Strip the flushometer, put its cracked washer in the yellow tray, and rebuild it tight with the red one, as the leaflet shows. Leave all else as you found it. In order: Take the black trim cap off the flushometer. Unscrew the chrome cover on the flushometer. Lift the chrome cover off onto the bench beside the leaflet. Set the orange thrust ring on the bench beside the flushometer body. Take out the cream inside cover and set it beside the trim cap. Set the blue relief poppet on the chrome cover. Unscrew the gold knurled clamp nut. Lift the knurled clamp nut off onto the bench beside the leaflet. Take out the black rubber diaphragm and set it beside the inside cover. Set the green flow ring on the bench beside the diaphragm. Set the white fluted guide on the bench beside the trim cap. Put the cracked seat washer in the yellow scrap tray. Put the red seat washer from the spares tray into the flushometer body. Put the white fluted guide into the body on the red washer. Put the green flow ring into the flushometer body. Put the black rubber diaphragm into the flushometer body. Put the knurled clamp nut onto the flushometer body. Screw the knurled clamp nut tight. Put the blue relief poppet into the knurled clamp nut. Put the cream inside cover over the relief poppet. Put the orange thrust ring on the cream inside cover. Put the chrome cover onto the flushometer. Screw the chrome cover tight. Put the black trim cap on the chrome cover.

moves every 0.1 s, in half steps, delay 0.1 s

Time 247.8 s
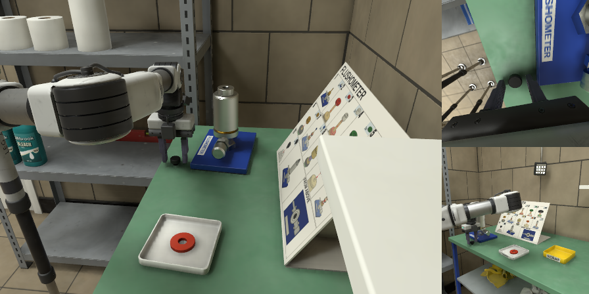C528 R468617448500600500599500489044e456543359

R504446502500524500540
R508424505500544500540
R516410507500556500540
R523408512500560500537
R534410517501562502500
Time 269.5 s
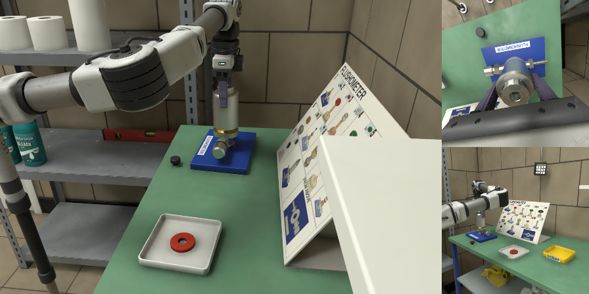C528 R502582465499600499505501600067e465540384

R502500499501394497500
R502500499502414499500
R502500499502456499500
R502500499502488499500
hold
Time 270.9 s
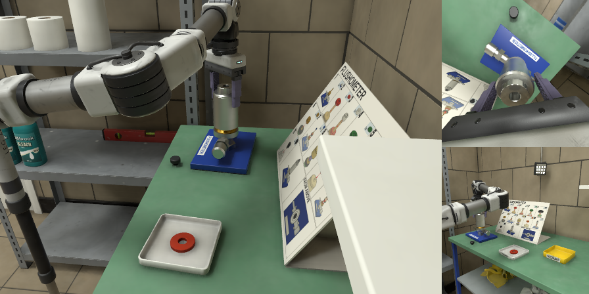C528 R502582465500600499439501580080e466542384

R500500500500508500500
R500500500500522500500
R500500500500548500500
R498500501501580502500
R498500501503604501500
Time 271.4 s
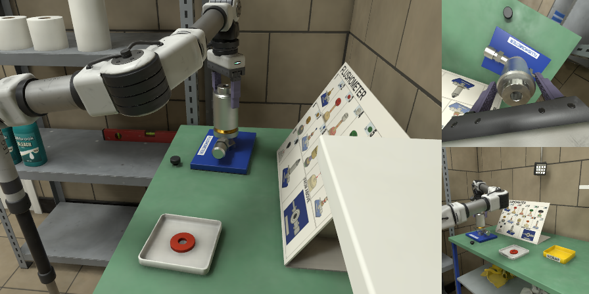C528 R502582465500600499455501589080e466541384

R500500500502612499500
R500500500500612500500
R500500500501610502500
R500500500501610502500
R500500500503612501500
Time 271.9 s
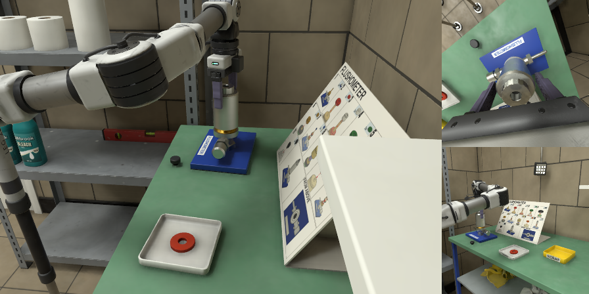C528 R502582465500600499551500586080e465538383

R500500500503612501500
R500500500501612502500
R500500500500612500500
R498500501500612500500
R500500500501612502500
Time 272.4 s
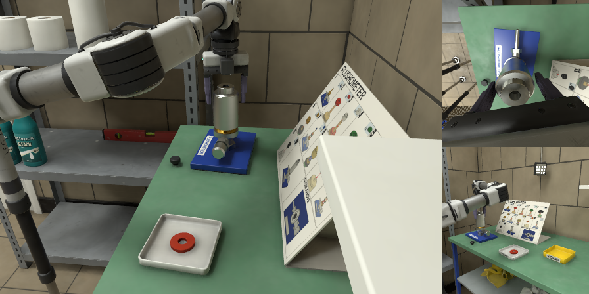C528 R502582465500600500600500499080e464533383

R500500500503610501500
R500500500500610500500
R500500500500612500500
R498500501501612502500
R500500500501612502500e496486500
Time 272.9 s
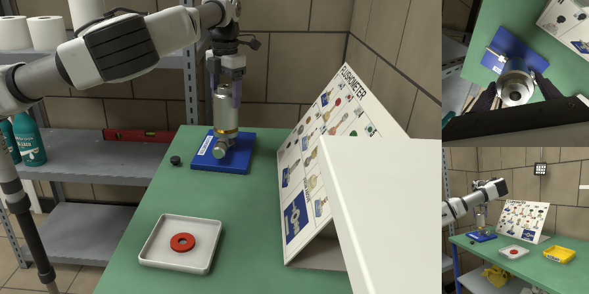C528 R502582465500600499550499414080e462527384

R500500500500612500500e502504499
R500500500500612500500e502506499
R500500500500612500500
R500498500500610500500e502506499
R500498500502610499500
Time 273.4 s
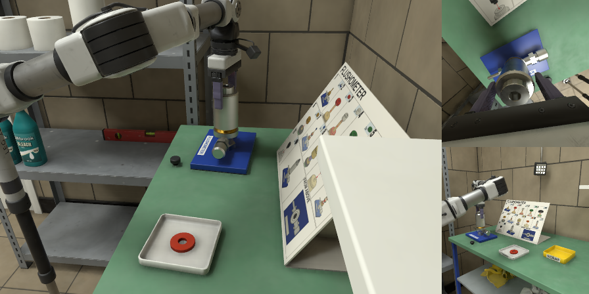C528 R502582465500600499451499413080e461525384

R500502500503612501500
R500500500501592502500
R500500500500548500500
hold
hold
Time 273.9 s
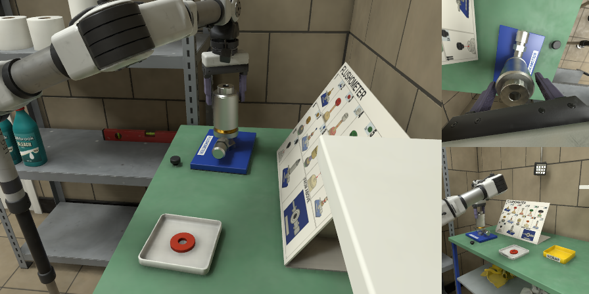C528 R502582465500600500403500477080e461523384

R500500500500498500476
hold
hold
hold
hold
hold
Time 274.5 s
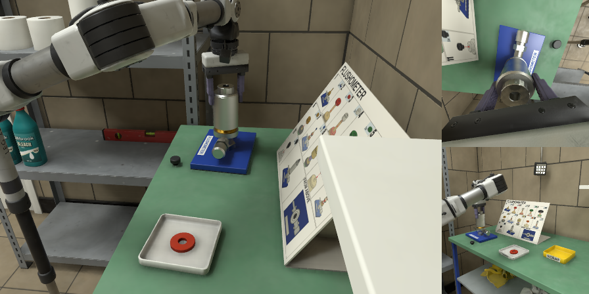C528 R502582465501600500403500477067e461523384

R499500498500482500500
R499500498500440500500
R499498498499406498500
R500498500501394497500
R500498500501392497500e509528495
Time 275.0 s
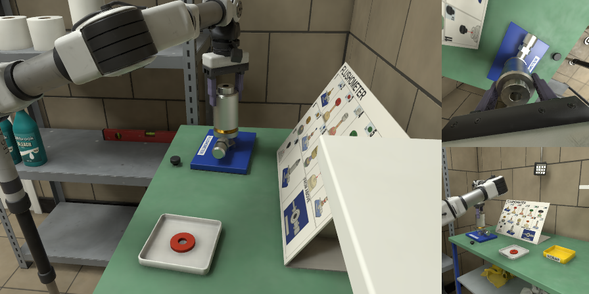C528 R502582465499600500418499442067e462526384

R500498500501392497500
R499498498501394497500
R499498498501394497500
R499498498501394497500
R499498498501392497500
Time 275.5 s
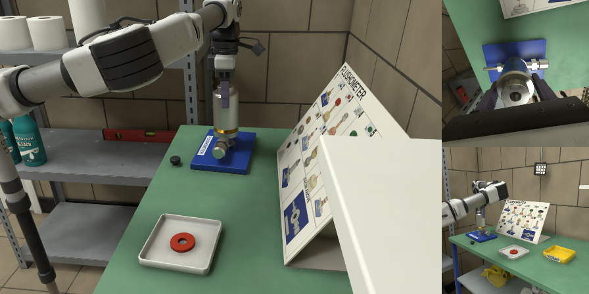C528 R502582465499600499503499400067e463532384

R499498498501392497500
R499498498500394500500
R499498498500394500500
R499498498499392498500
R499498498499392498500
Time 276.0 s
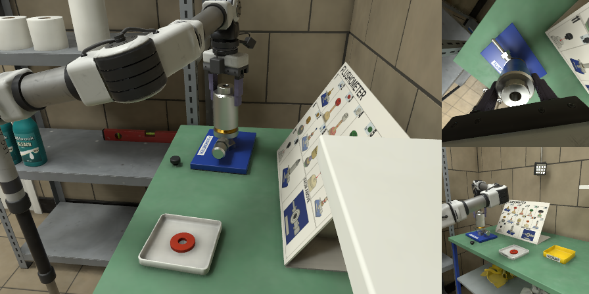C528 R502582465500600500585500448067e465536383

R501498497499394498500
R501498497499394498500
R501498497498394497500
R501498497498392497500
R501496497500392496500e498492497
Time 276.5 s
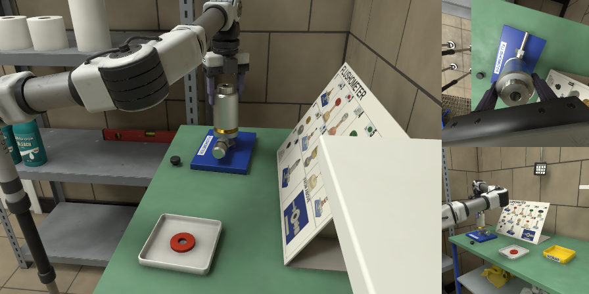C528 R502582465499600500591501542067e465540384

R501494497500394496500
R501494497500394496500
R501492497501394497500
R501490497501394497500
R502490499501392497500e495484496
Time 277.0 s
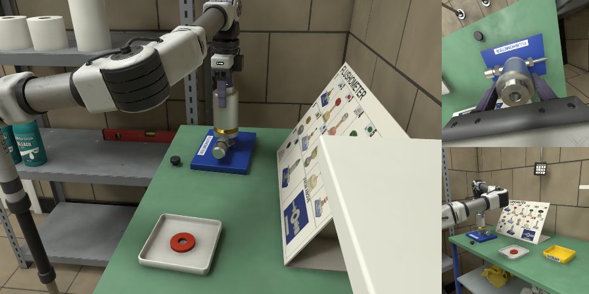C528 R502582465499600499524501597067e466540384

R500488500501392497500e493472497
R501488497501414497500
R499490498500456500500
R500494500500488500500
hold
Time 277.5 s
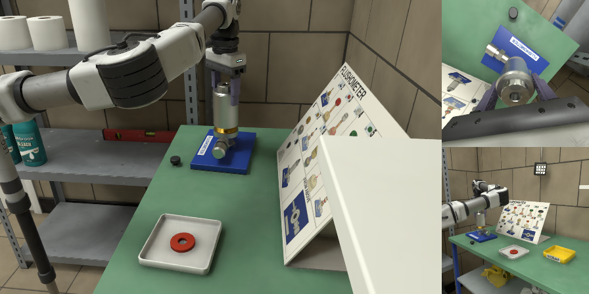C528 R502581465500600500441500580067e465538383

hold
R500472500
R500448500
R498430501
R497422499
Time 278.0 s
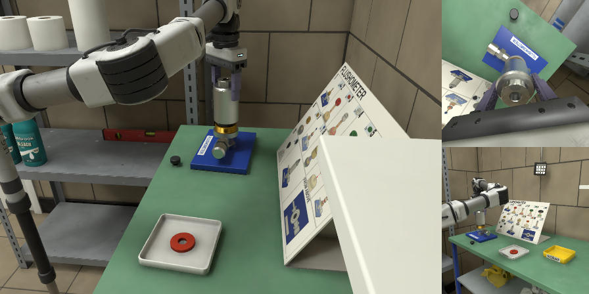C528 R503576465500600500439500580067e465536384

R498420501
R500424496500502500500
R502436480500522500500
R506450459500544500500
R510478431500560500500
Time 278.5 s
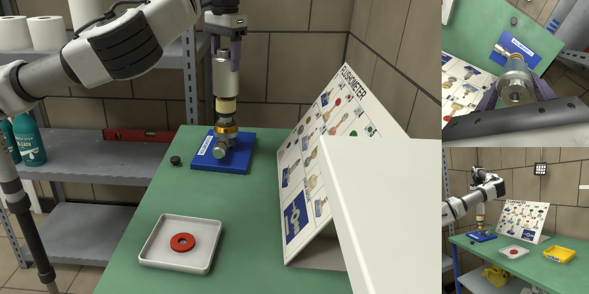C528 R503558463500600500445500583067e462526387

R514506412500570500500
R515528405500574500500
R514536407500574500500
R513540410500572500500
R514544412500572500500
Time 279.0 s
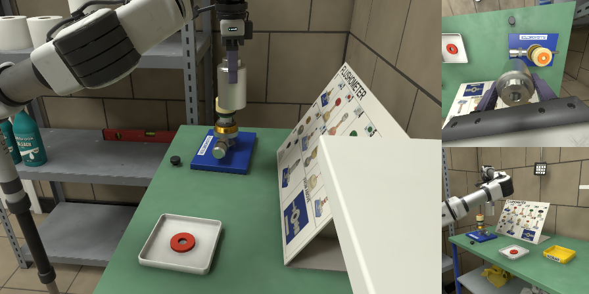C528 R506560441500600500505500600067e456526369

R515548413501574502500
R514550415501574502500
R512552416500572500500
R511552418500572500500
R512556420502574499500
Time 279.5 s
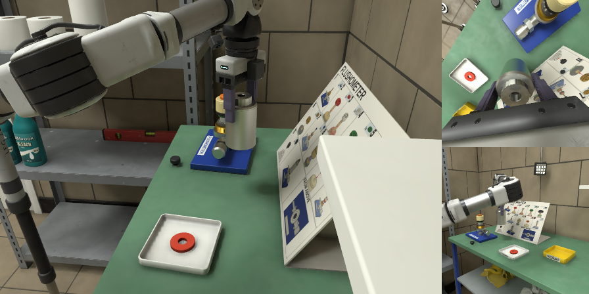C528 R510575418500600500567501574067e449530353

R513560422502574499500
R513562424500574500500
R511564430500572500500
R509564445500564500500
R505558462500554500500
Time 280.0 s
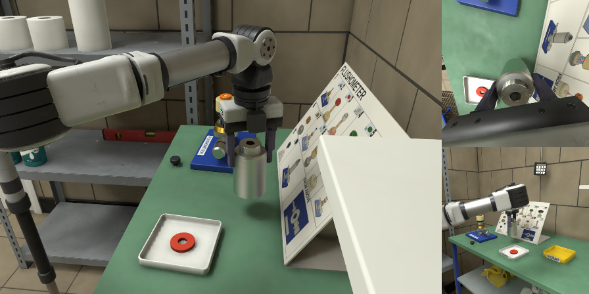C528 R514591399500600500598500521067e442536342

R502544480500532500500
R500530493
R500514500
hold
hold
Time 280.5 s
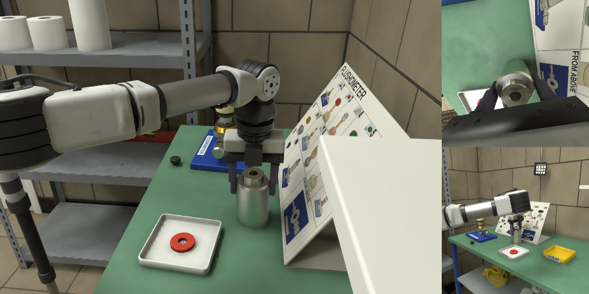C528 R515604392500600500599500489067e441541340

R500496500
hold
hold
hold
R500500500500500500517
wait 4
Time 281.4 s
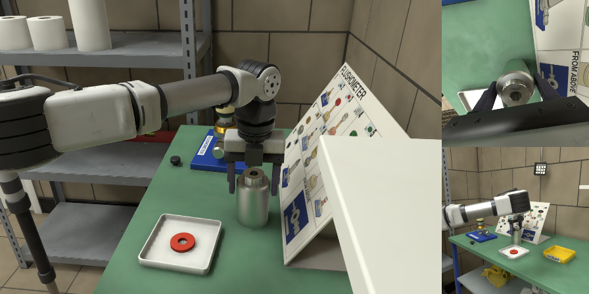C528 R515604392500600500599500489081e441541340

hold
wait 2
R498482501
R498462501
R498444501
R499434505500500500468
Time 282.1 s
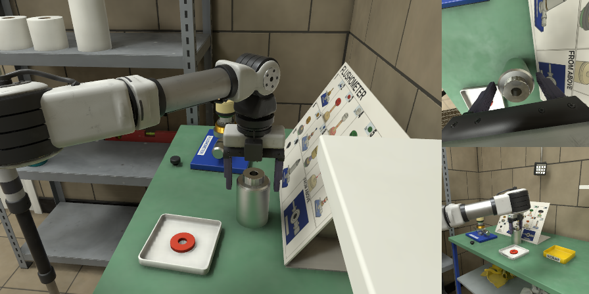C528 R515600392500600500599500489084e441539340

R496432524
R491434547
R489444570
R486454585
R486464593
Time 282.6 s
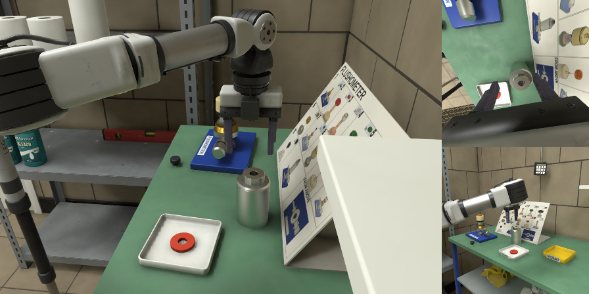C528 R513584399500600500599500489070e442530345

R484470594
R483474595
R484476596
R485478598
R485482598
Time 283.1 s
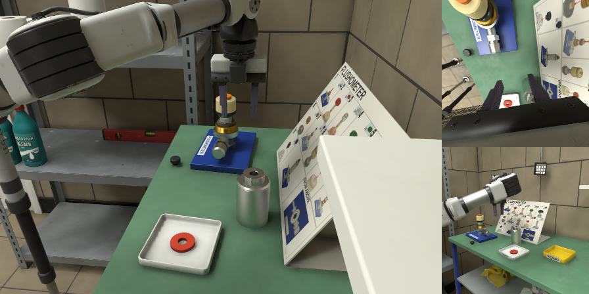C528 R509575424500600499599500489052e450525358

R485486598
R485488598
R485492598
R486496593
R488506573
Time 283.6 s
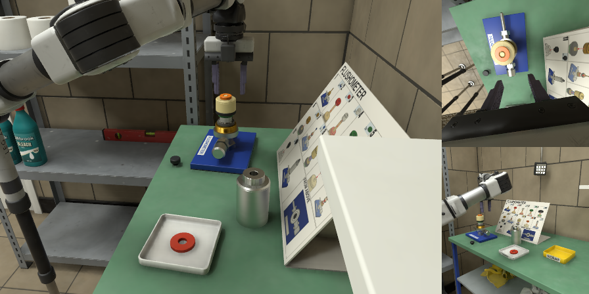C528 R504571453500600499599500489052e458522376

R492516549
R496518524
R500512507
R500506500
hold
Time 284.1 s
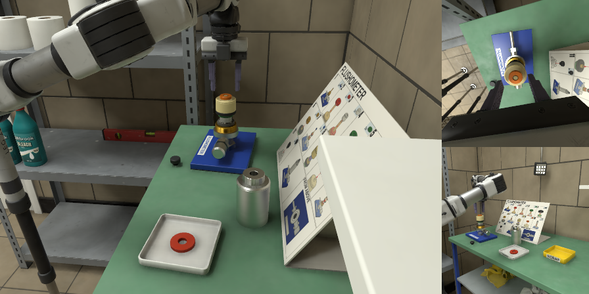C528 R502574465500600499599500489052e460523385

hold
hold
R500512500
R500524500
R500526500
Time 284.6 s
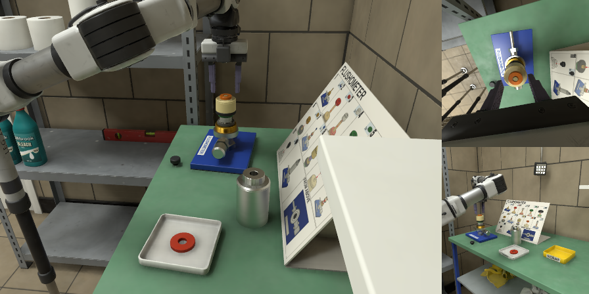C528 R502576465500600499599500489052e461523385

R500520500
hold
hold
R500500500500500500468
hold
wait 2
